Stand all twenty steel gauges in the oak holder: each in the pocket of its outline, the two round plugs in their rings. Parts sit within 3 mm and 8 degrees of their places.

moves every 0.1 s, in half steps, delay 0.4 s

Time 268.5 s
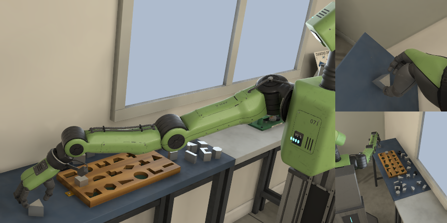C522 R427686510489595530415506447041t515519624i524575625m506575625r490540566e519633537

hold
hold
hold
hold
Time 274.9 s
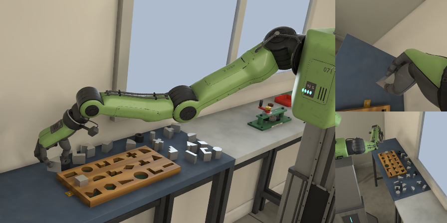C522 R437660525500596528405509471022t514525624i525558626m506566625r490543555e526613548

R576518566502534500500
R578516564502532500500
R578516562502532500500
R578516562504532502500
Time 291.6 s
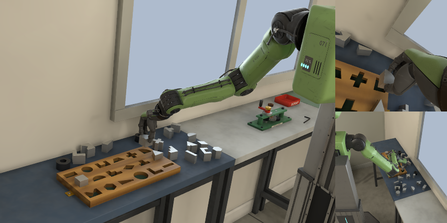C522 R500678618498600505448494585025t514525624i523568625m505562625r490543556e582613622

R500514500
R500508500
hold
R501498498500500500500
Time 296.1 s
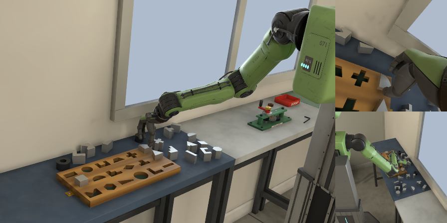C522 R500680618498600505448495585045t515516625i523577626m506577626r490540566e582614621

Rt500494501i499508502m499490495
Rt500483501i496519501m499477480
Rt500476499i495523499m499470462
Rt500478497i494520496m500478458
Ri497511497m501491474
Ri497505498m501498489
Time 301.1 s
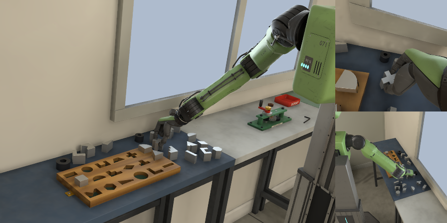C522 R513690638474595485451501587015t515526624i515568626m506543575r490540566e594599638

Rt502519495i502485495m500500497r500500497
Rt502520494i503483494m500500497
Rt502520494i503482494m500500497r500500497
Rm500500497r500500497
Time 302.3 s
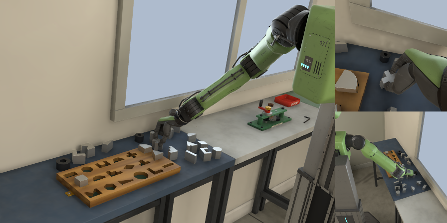C522 R513689638474595485451500587009t515529624i516564625m506544567r490541558e594598638

R493454489502514508500m500501498r500501499
R484478488503524510500
R475492486502532508500
R475500484502536506500
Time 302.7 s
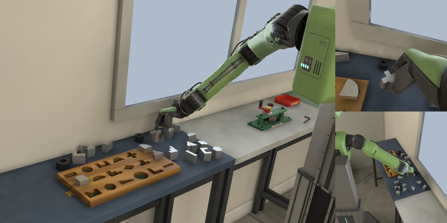C522 R512677638470594486452497588009t515529624i516564625m506544564r490542556e589584646

R472502481501536502500
R473500476500536500500
R474498472499538496500
R477498469496536495500t504519494r500501500
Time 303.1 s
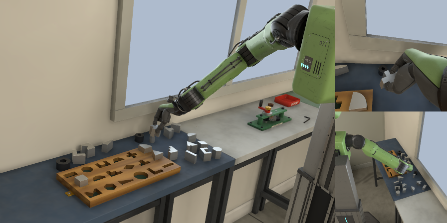C522 R507674636462592495473494596010t515529624i516564625m506545563r490543556e590594641

R481496468496532495500
R487496475496526495500
R490496480496520495500
R494496487497512497500
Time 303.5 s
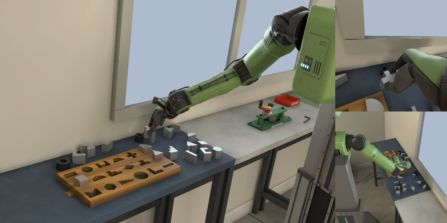C522 R502675630464593505499495600010t515529624i516564625m506545563r490543556e585608628

hold
hold
R502498499500500500500
hold
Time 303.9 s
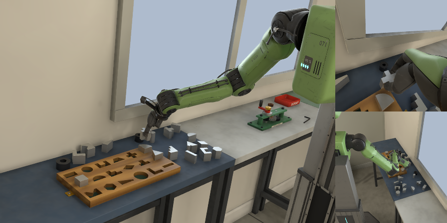C522 R500675626468594508514497599010t516529624i516564625m506545563r490544556e580613622

B500500505
B500500519
R499498496 B500500537
B500500548
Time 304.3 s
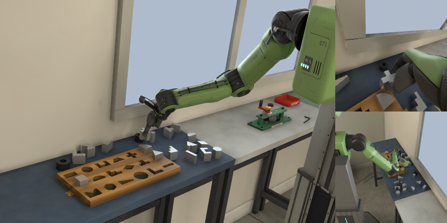C522 R500674626468595508515497599010t516529624i516564625m506545563r490544556e579613621

B500500545
B500500529
hold
R504498503
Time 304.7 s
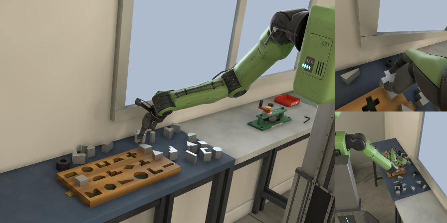C522 R492674613468595505506497600010t516529624i516564626m506545563r490544556e572613615

hold
hold
hold
hold
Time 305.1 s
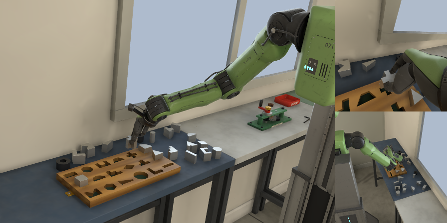C522 R488674606468595503501497600010t516529624i516564626m506545563r490544556e568613612

hold
hold
R502506500499502496500
R500514500499504494500
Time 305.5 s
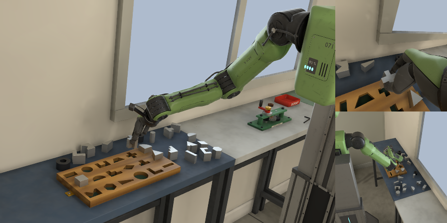C522 R488674606468595503501497600010t516529624i516564626m506545563r490544556e568613612

R500526500497504494500
R502532502496502497500
R502528502
R502520500496500499500
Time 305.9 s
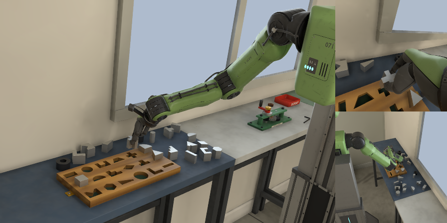C522 R489676606470595504502497600010t516529624i516564626m506545563r490544556e567614610

R500516500
R500514500
R500508498498500500500
hold
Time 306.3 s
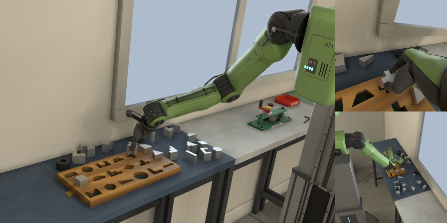C522 R489682607472596501503500600010t516529624i516564626m506545563r490544556e567616608

hold
hold
R502504500
R502508500
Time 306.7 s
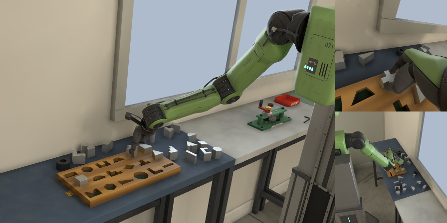C522 R489685607472596500503501600010t516529624i516564626m506545563r490544556e567616607

R500510498498500498500
R500508498
hold
hold
R502498500
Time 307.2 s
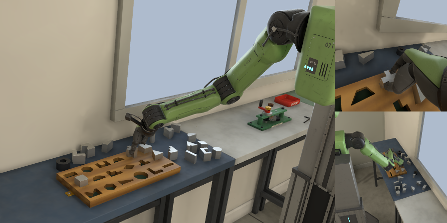C522 R489686607472596500503501600010t516529624i516564626m506545563r490544556e567617606

hold
R500500500t502514496i501486496
Rt500505499i500495499
Rt500499500i500501500
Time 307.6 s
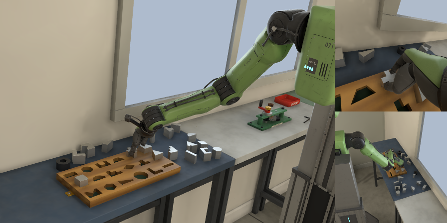C522 R489687607473596499503502600010t516529624i516564626m506545563r490544556e567617606

Rt500498500i500502500
Rt501497500i501503500
Rt501496500i501504500
Rt500494500i500507500m500499505r500498504
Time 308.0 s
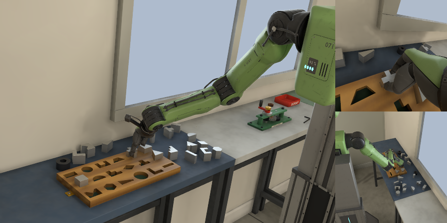C522 R489687607473596499503502600011t516528624i516564626m506545563r490544556e567617606

Rt499496500m500498507r500497506
Ri499503500m500499509r500498507
Rm500500506r500499506
Ri499500500m500501504
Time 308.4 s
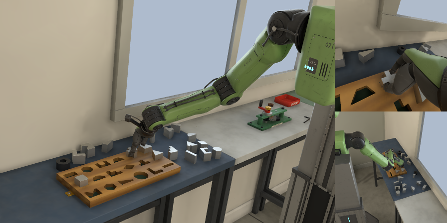C522 R489687607473596499503502600017t516524624i517568626m506545563r490543556e567617606

Rr500500503
Rm500500502
Rr500500501
R500498500
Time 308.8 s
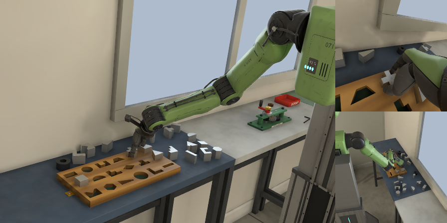C522 R489687607473596499503502600022t516521624i516572626m506543572r490541564e567617606

R500484498502500502500
R500470500504500501500
R498466512505496507500
R494470529506492513500
R487484554504486518500
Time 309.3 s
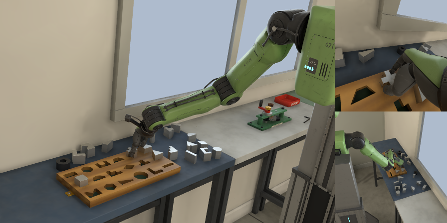C522 R489686607472596500503501600022t515521624i515573626m507543574r490541566e567617606

R485496572503482522500
R488500578501480520500
R491498572500482516500
R495498557500486512500
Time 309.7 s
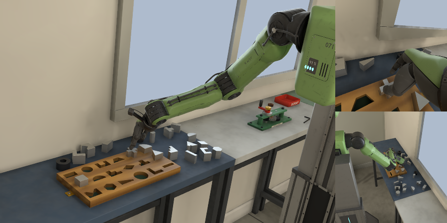C522 R487680613464593501498498600022t515521624i515573626m507543574r490541566e569612614

R499496538499490508500
R501496520
R501498506
hold
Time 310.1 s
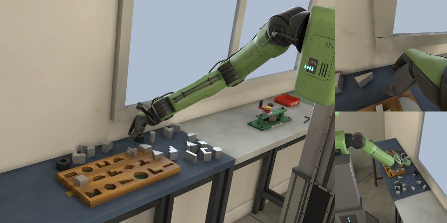C522 R484680627454588496485497599022t515521624i515573626m507543574r490541566e572603625

hold
B500500496
B500500485
R500500500 B500500468
R503500504 B500500452
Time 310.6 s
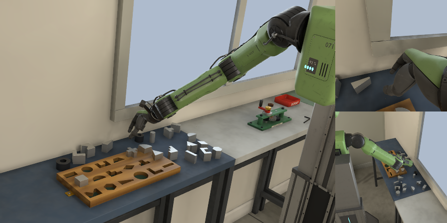C522 R484680630452588495483497598022t515521624i515573626m507543574r490541566e572601626

B500500440
B500500433
R502500501 B500500429
B500500430
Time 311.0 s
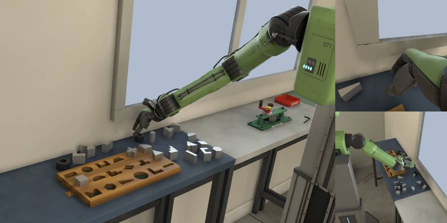C522 R492680642452588499491497600022t515521624i515573626m507543574r490541566e580601631

B500500435
R499498498 B500500444
B500500456
B500500472
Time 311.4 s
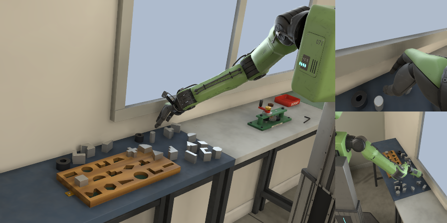C522 R517680670453588508512497599022t515521624i515573626m507543574r490541566e600601641

R496498498 B500500488
R493498497
hold
hold
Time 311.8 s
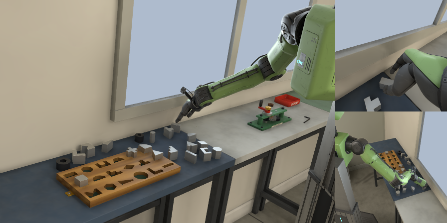C522 R536680684454588515525497597022t515521624i515573626m507543574r490541566e614601645

hold
hold
R496506500499498498500t500503499i500496499
R488514503499494498500t500509498i501490498m500500498r500500498
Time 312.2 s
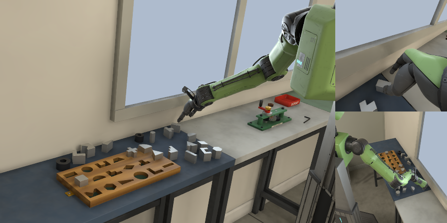C522 R536680684454588515525497597022t515521624i515573626m507543574r490541566e614601645

R482524504496496498500t500503499i500496499m500501500r500499500
R484530505496498498500t500508499i501492499m500500498r500500498
R489530502494500499500t499497501i499504501m500500501r500500501
R496528500
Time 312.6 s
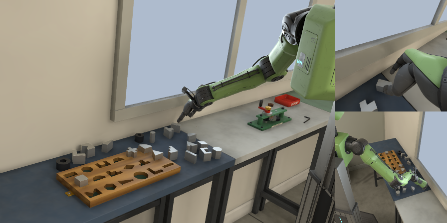C522 R535681684455588514524497597019t516522624i515571625m507543574r490541566e614602644

R500522500497500499500
R502516499
hold
R500500500500500500500
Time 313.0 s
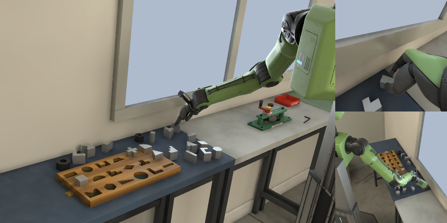C522 R532687685456589511523500597013t515527624i516566625m507543573r490540565e610607640

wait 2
R500500500
Rt500504500i500496500
Rt500505500i500495500
Ri500495500
Rt500504500i500495500
Rt500503500i500495500
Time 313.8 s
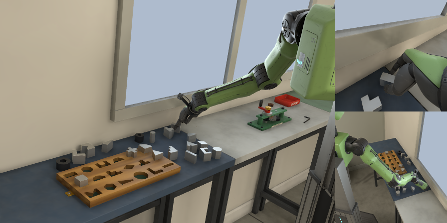C522 R532690685456589509523501597017t515524624i515570625m507543574r490540566e608609638

Rt500504500i500497500
Rt501503499i501495498
Rt501510497i502489496m500500497r500500498
Rt502517495i503483494r500500497
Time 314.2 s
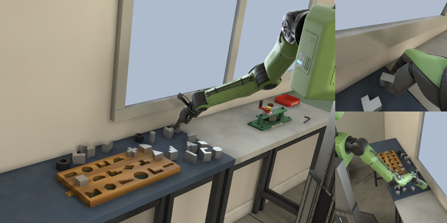C522 R532690685456589509523501597010t515529624i515564626m507543574r490540566e608609638

Rt502518494i503483494m500500497
Ri503483494m500500497r500500497
Rm500500497r500500497
Rm500500497
Rm500500497r500500497
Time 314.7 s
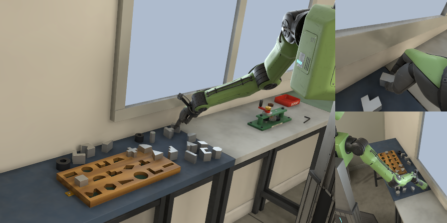C522 R532690685456589509523501597007t515530624i516562625m507543572r490540564e608609638

hold
Rm500500497r500501497
R500496500
R501484497503500501500m500500497r500501498
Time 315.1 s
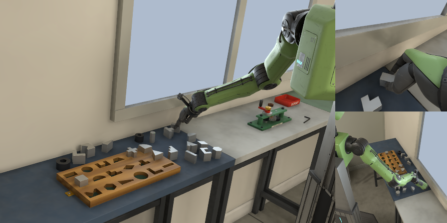C522 R532690685456589509523501597007t515531624i516562625m507544568r490540560e608609638

R501470497504500502500
R502450496507500503500
R505436492509500504500m500501499r500501499
R513432483509500504500
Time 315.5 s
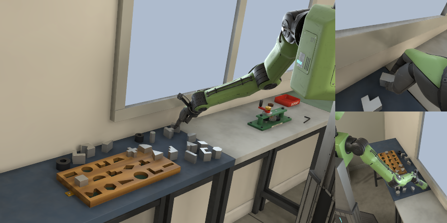C522 R532689685456589509523501597007t515531624i516562625m507544565r490541557e608609638

R521440469508498505500
R529454456
R535468450
R530480458498500501500
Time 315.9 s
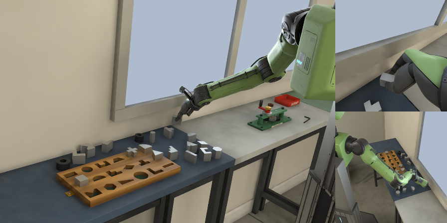C522 R533677684454587515523495597007t515531624i516562625m507544563r490542556e614600646

R519486470
R510494482
hold
hold
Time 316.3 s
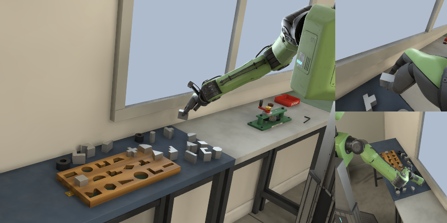C522 R539669676452586516522494597008t515531624i516562625m507545563r490543556e618592651

R500500500
hold
B500500507
Rt503517495r500501500 B500500519
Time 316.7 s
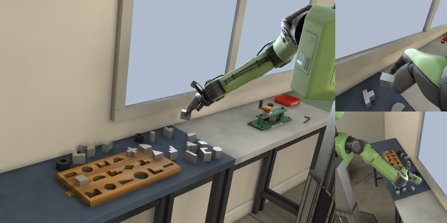C522 R541668673452586516522495597008t515531624i516562625m507545563r490543556e619589652

R499498498500498500500 B500500534
R498498497 B500500547
R497498495 B500500558
B500500566
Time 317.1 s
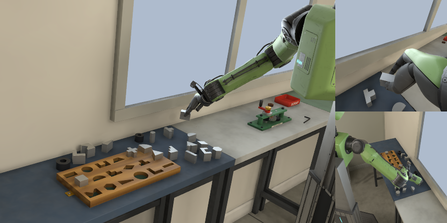C522 R538668671452586514520495598008t515531624i516562625m507545563r490543556e617590651

R498498496 B500500572
B500500576
B500500577
B500500574
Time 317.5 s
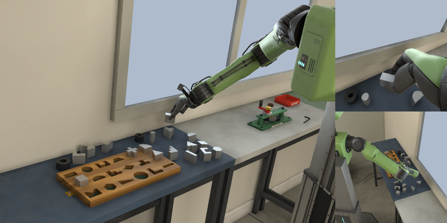C522 R517668653450586506503495600008t515530624i516562625m507545563r490544556e599589647

B500500570
B500500563
B500500553
B500500542
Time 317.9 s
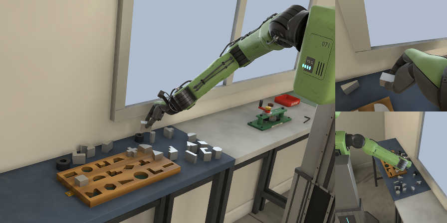C522 R495668624450586495481495598008t515530624i516562625m507545563r490544556e575590636

R504498502 B500500529
B500500515
R504500504
Rt504517494
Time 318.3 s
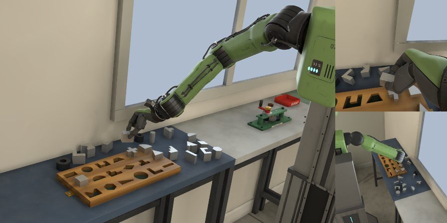C522 R483668599452586487465495594008t515530624i516562625m507545563r490544556e560590625

hold
hold
R500498498
hold
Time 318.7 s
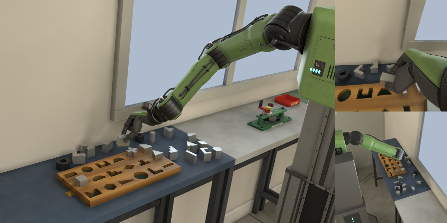C522 R481669596452586485462495593008t516530624i516562625m507545563r490544556e558589623

hold
R487500487500496500500
R469502475500492498500
R450506458498486498500t501517495
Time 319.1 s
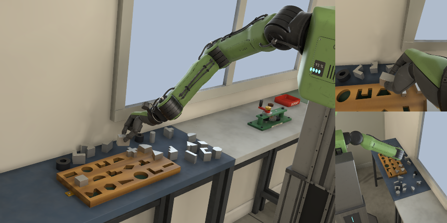C522 R481668596452586485462495593007t517531624i516562625m507545563r490544556e558589623

R433510443498482496500
R421510432500480496500
R417510428500478496500
R417510426500478498500
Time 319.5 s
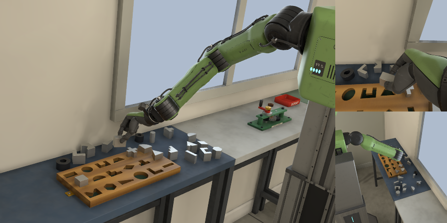C522 R475669591454587482457496590007t517531624i516562625m507545563r490544556e557594619

R419508424500478498500
R423506426500478498500
R429504431500480498500
R446502445500484498500
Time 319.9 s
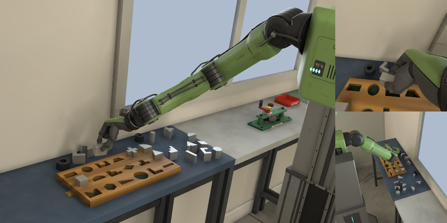C522 R458673576460588476444497583008t516530624i516562625m507545563r490544556e552608603

R464498462500488500500
R483496483
R496496496500498500500
hold
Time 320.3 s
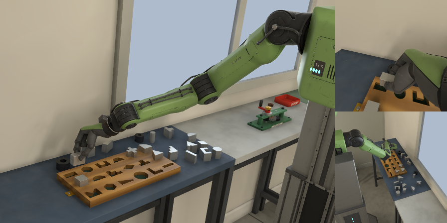C522 R445674563465589471433498575008t516531624i516562625m507545563r490544556e546612589

R502498500
R502500500
R502508504498502500500
R502518508498504498500
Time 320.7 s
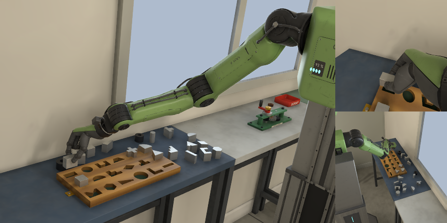C522 R441674559466589470430498572008t516530624i516562625m507545563r490544556e542612582

R500526508496502498500
R498530506496502498500
R500526502498500498500
R502520500498500498500
